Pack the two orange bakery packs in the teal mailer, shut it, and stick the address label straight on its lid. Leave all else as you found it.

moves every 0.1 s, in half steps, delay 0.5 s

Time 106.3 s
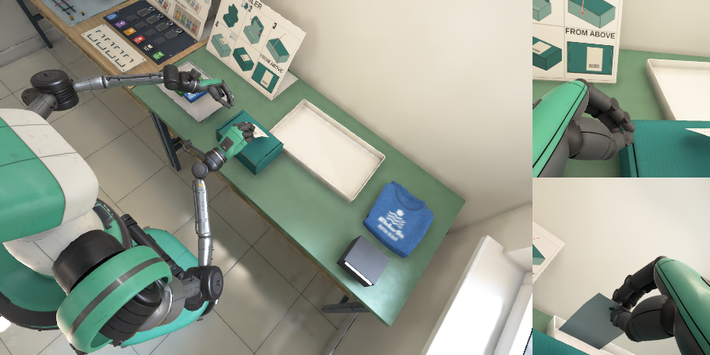C564 R503701393562547563532411533000t515543623i523554625m506554625r490543556l478542550e476720271 L486710425561569461446500416000t516456624i524446625m506449626r490459561l478460555e361675399

R497528497 L560506468501502501500
R497528497 L560506465503504503500
R497526497 L560506465
R497524497 L556508466501502501500e554500489
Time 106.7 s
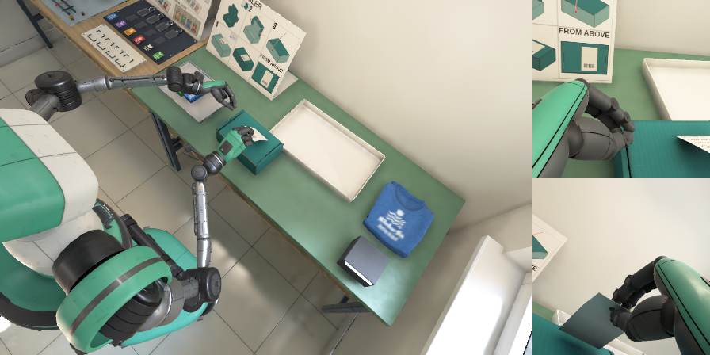C564 R503706392563547562533411533000t515543623i523554625m506554625r490543556l478542550e474720270 L490710423560570461445500416000t516456624i524446625m506449626r490459561l478460555e364676399

R497522497 L548510470e547498490
R497520497 L540510472501500501500
R499518499 L531512472
R499514499 L527510473500500500500
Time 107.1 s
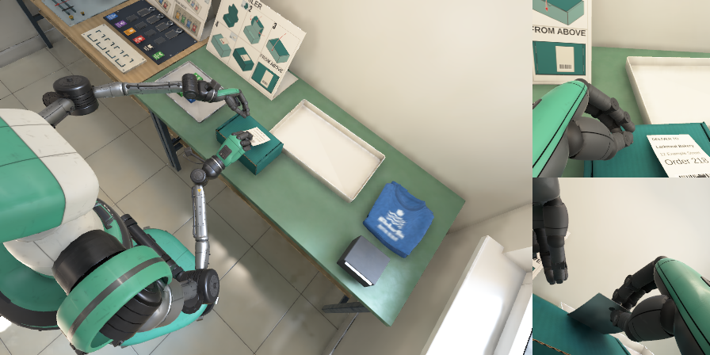C564 R502713392563547562533412533000t515543623i523554625m506554625r490543556l478542550e473721269 L504712415558571460443500418000t516456624i524446625m506449626r490459561l478460555e378678397

R499510499 L522512477
R499508499 L517510482
R499506499 L509506489
L504502496
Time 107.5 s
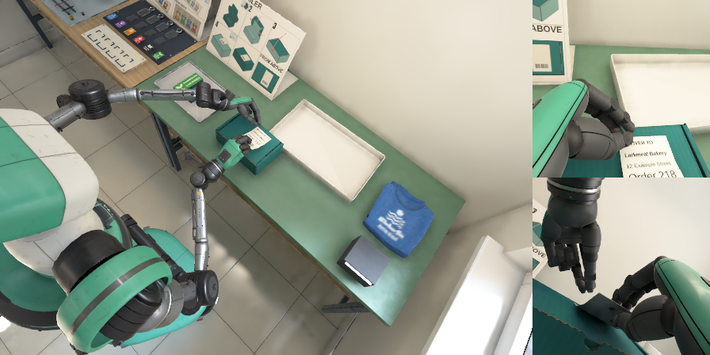C564 R502718391563547562533412533000t515543623i523554625m506554625r490543556l478542550e472722268 L513714408557572460442500418000t516456624i524446625m506449626r490459561l478460555e387679395

hold
hold
hold
hold
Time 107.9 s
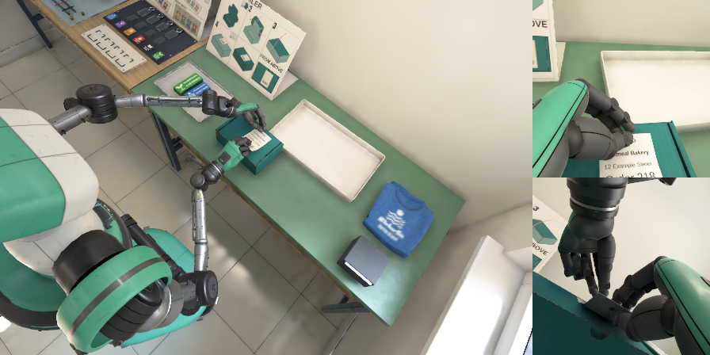C564 R501720391563547562533412533000t514543623i523554625m506554625r490543556l478542550e472722268 L517716404557572460442500418000t516456624i524446625m506449626r490459561l478460555e390680393

hold
L503506497
L504514496
L506520495500498500500
L507518496
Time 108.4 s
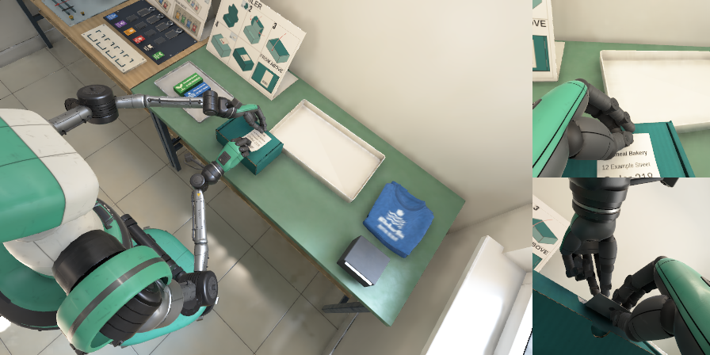C564 R501720391563547562533412533000t514543623i523554625m506554625r490543556l478542550e472722267 L517716404557572460442500418000t516456624i524446625m506449626r490459561l478460555e391680393

L503516497
L500514497
hold
hold
R503496503491500511500t500505498i500497499m500497499
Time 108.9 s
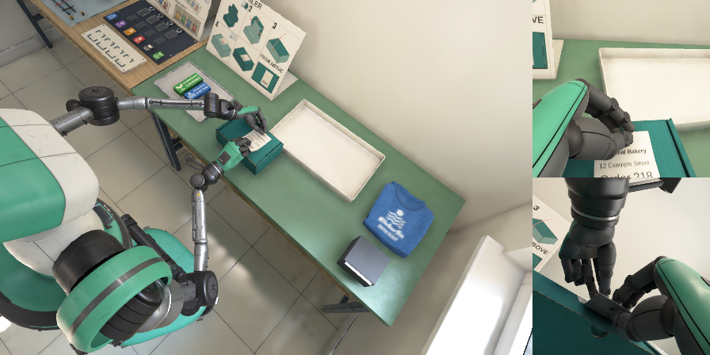C564 R501720391563547562533412533000t514543623i523554625m506554625r490543556l478542550e472722267 L519719404558572461443500418000t516457624i524446625m506450625r490459561l478460555e392681391

R507494507481500520500t501500500i500499500m500499500e501498510 L500512497
R508490509475500526500t500499500i500501500m500501500e522488518 L500510497
R509490510472500528500t500498500i500502500m500502500e530482524 Lt500496498m500501500
R509492510469498531500t500498500i500503500m500503500e529480533 L501510499m500501500
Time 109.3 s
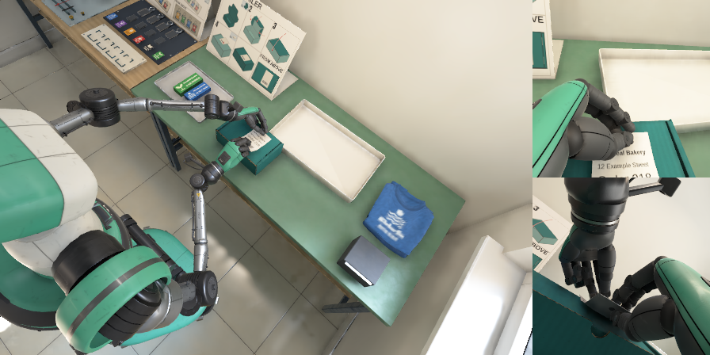C564 R501720391563547562533412533000t514543623i523554625m506554625r490543556l478542550e472722267 L519719404558571461443501418000t516457624i524446625m506451624r490459561l478460555e392682391

R508494512468498534500t500497500i500503500m500503500e536472540 Lm499500500
R507498510468498534500t501492501i500504500m500504500r500499504l500499503e539468543 Lm499500500
R502498509472498528500t501490501i500504500e539464537 Lm500500501
R498500504481498520500t502490501m500503500r500498507l501498506e526474525 L499508499m501500500
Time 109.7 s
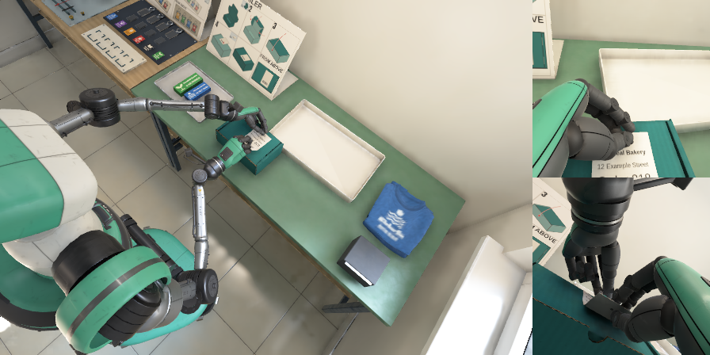C564 R502719392555564554546423544000t514542624i523554625m506555625r490543556l478542550e475720271 L519719404558572461443501418000t516457624i524446625m506451625r490459561l478460555e392681391

R497500500490498509500t503492501l501499503
R493498495496500504500r500500503
R492496494t503498501r500500502l500500502
R493496495r500500502
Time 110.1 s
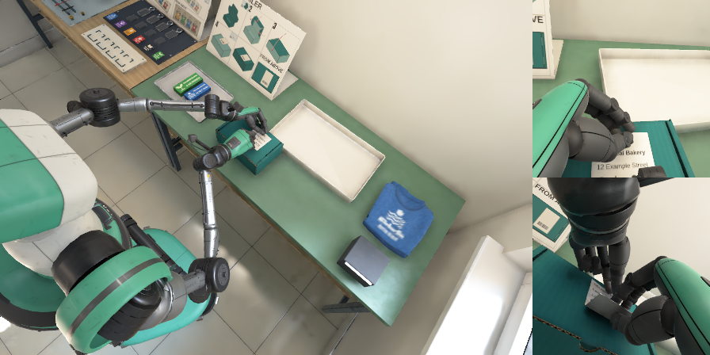C564 R504719393538585537560447560006t513538623i523558625m506559625r490542558l478541552e483713280 L519719404558572461443501418000t516457624i524447625m505451624r490459561l478460555e393681391

Rt500502500r500500502 L500508500
Rt499504499r500500502l500500502 Lt500496499m499499501
R503500500
Rl501500501
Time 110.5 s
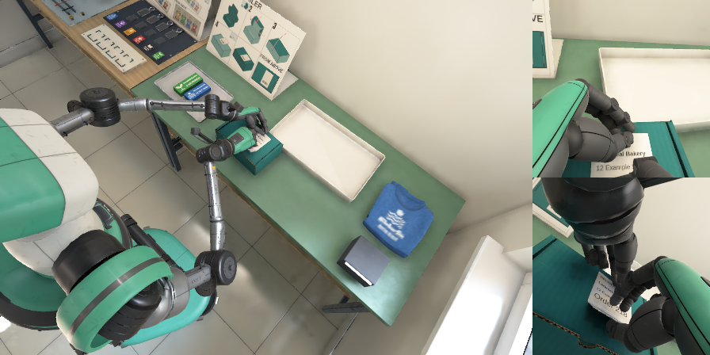C564 R503719392532590530563456564017t515529624i523561625m506561625r490541563l479540556e484712281 L519719403558572461443500418000t516457624i524447625m506452623r490459561l478460555e392681391

hold
R499500499
R493498495
R486498488
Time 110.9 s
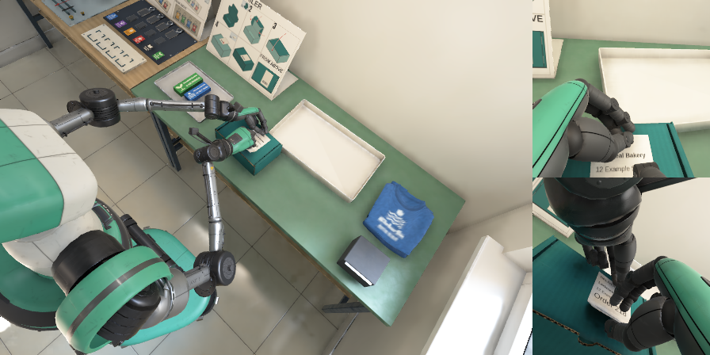C564 R502719392532590530564456564016t516530625i523561625m506561625r490541565l478539558e484712281 L519719403558572461443500418000t516457624i524447625m506451623r490459561l478460555e392681391

R483498481501500499500
R479502473507500493500
R472506466515502484500
R469514463522502477500
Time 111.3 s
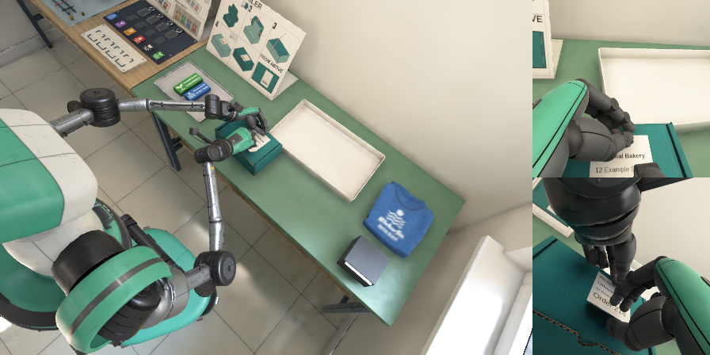C564 R502719392532590530564456563014t515532624i523561625m506561625r490541566l479539559e484712280 L519719403558572461443501418000t516457624i524447625m505452623r490459561l478460555e392681391

R472522463527502473500e492520437
R479532471528502472500e492514443
R488546484526502472500e488512460 L499508501
R496552496522500477500
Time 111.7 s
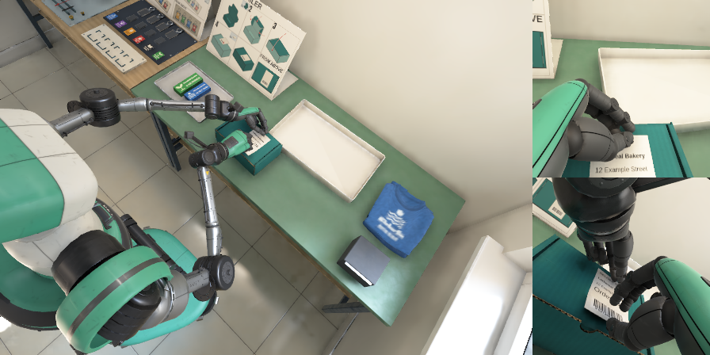C564 R498718387535587534562451561014t515532624i523561625m506561625r490541566l479539559e482716274 L519719403558571461443500418000t516457624i524447625m505452623r490459561l478460555e392681391

R503546503517500482500 Lm501500501
R505530506509500489500
R507514507504500496500 Lt499496499
R505506506 Lm500499501
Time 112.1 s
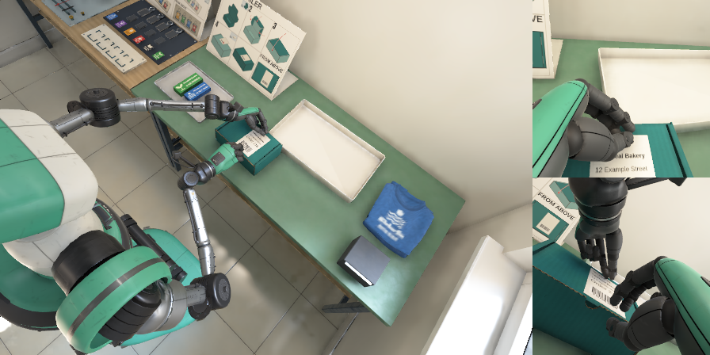C564 R492723380551570549551429549014t515532624i523561625m506561625r490541566l479539559e480719262 L519719403558572461443501418000t516457624i524447625m505451623r490459561l478460555e392681391

R507506505
hold
R505504503
Rm500501501 Lt500497498
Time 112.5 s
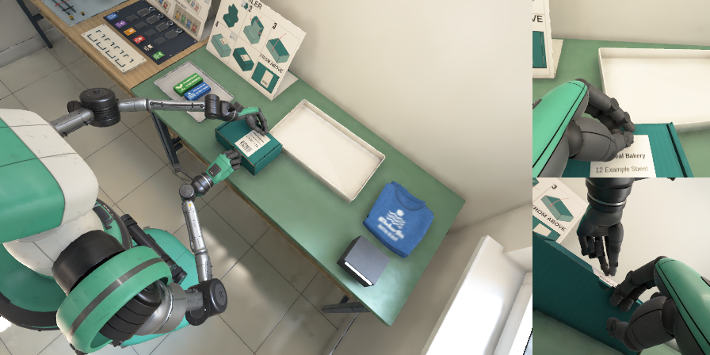C564 R493730381558559556542419541014t515532624i523561625m506561625r490541566l479539559e479720261 L519719404558572461443500418000t517457624i524447625m506452624r490459561l478460555e392682391

L497510497
L493510493
Rm500502501 L488510487
L481512482
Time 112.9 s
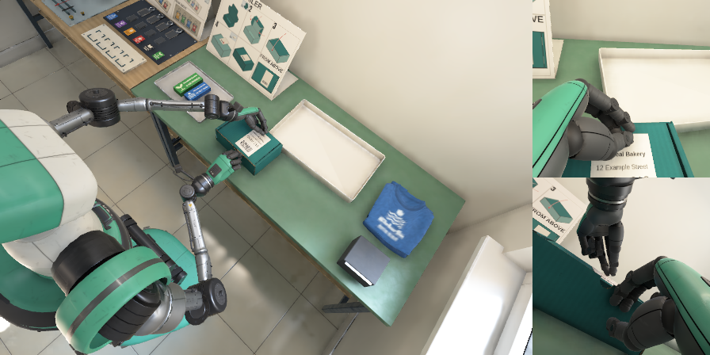C564 R493731381558558557542419540013t515532624i523561625m506560625r490541566l479539559e479720261 L519719403558572461443501418000t516456624i524446625m506451624r490459561l478460555e392682391

Rm500503501 L477510478
L476510476500502503500
L477510478
Rm500504501 L477510478
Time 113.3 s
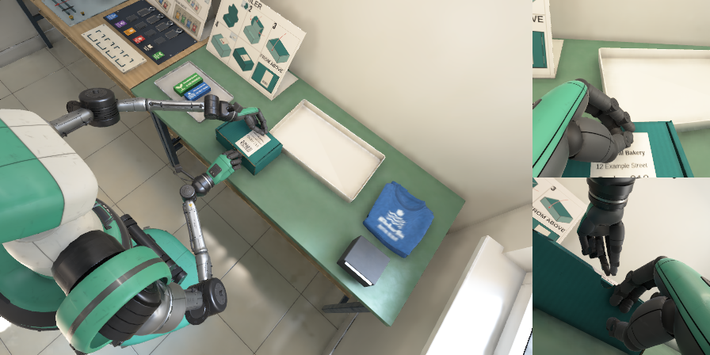C564 R493731381558558557542419541013t515532624i523561625m506559625r490541566l479539559e479720261 L518719402558572461443501418000t516457623i524446625m506450625r490459561l478460555e391682392

L477510478497502503500
L476510476t499496499
L477510475m500502499
L477510475500502503500
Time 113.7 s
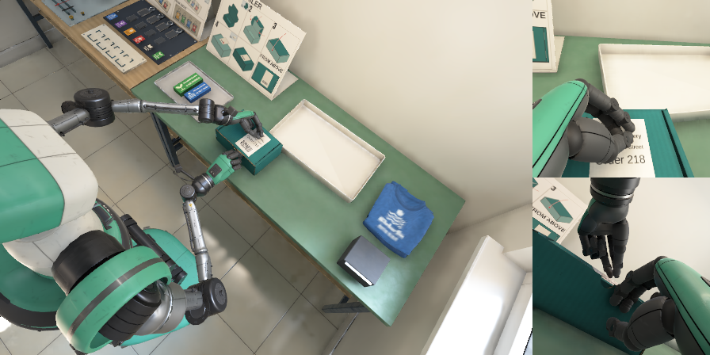C564 R493731381558558557542419541013t515532624i523561625m506560625r490541566l479539559e479720261 L514719399558572461443501418000t516457623i524446625m506450625r490459561l478460555e387684393

Rm501504502 L477510478t499496499
L477510478m500501500
L480510481
L482510483
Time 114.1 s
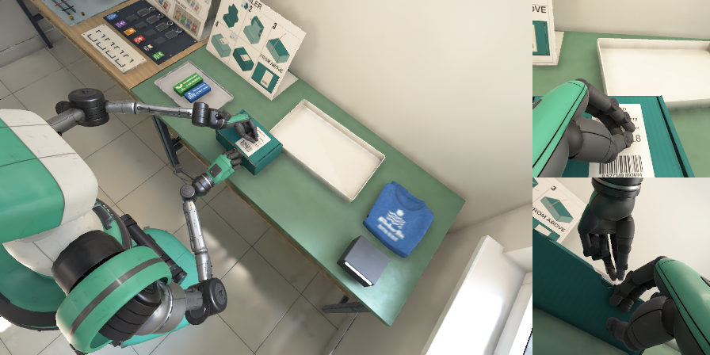C564 R493731381558558557542419541013t515532624i523561625m506560625r490541566l479539559e479720261 L509719394557572460442500418000t516457623i524446625m506450625r490459561l478460555e382685393

L488510489
Lt499497499
hold
hold
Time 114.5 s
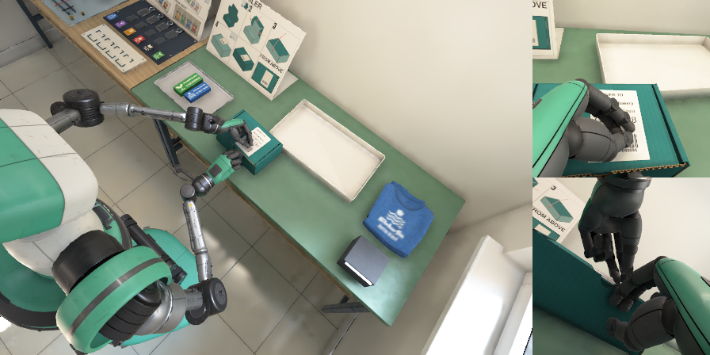C564 R493731381558558557542419541013t515532624i523561625m506561625r490541566l479539559e479720261 L505720389557572460442500419000t516456624i524446625m506450624r490459561l478460555e377687394

R497498497t500494500i500507500m500511500 L499502499t499500500i500499500m499499501
R492492491t500488500i500512500m500519500 L499492499t499512501i501490501m500487502r500500502l500500501
R490484482t500484500i500516500m500524498 L497480503t499525501i503479501m500478502l500500502
R487474474t500487500i500513500m500515499 L490468509t499528500i500481500m500475500
